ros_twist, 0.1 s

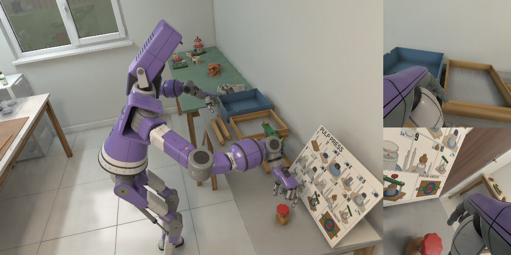R 543 -486 123, -21 -12 -97, 49 -87 0, 45, tips 15 6 125, 15 87 125, 6 44 74, -10 40 66. L 454 284 142, 22 -60 -77, -94 -34 0, 27, tips 15 -18 124, 15 -76 126, 6 -43 74, -10 -40 66. Base. Camera 158 -1215 998, 7 84 -54, 98 -16 -12

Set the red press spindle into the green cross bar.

right_twist: {linear: {x: -0.010, y: -0.012, z: -0.140}, angular: {x: -0.04, y: 0.00, z: -0.04}}
right_gripper: {position: 0.045}
right_thumb: {thumb_x: 0.000, thumb_y: 0.000, thumb_z: 0.000}
right_index: {index_x: 0.000, index_y: 0.000, index_z: 0.000}
right_middle: {middle_x: 0.000, middle_y: 0.000, middle_z: 0.000}
right_ring: {ring_x: 0.000, ring_y: 0.000, ring_z: 0.000}
left_twist: {linear: {x: 0.000, y: 0.000, z: 0.000}, angular: {x: 0.00, y: 0.00, z: 0.00}}
left_gripper: {position: 0.027}
left_thumb: {thumb_x: 0.000, thumb_y: 0.000, thumb_z: 0.000}
left_index: {index_x: 0.000, index_y: 0.000, index_z: 0.000}
left_middle: {middle_x: 0.000, middle_y: 0.000, middle_z: 0.000}
left_ring: {ring_x: 0.000, ring_y: 0.000, ring_z: 0.000}
cmd_vel: {linear: {x: 0.000, y: 0.000}, angular: {z: 0.00}}
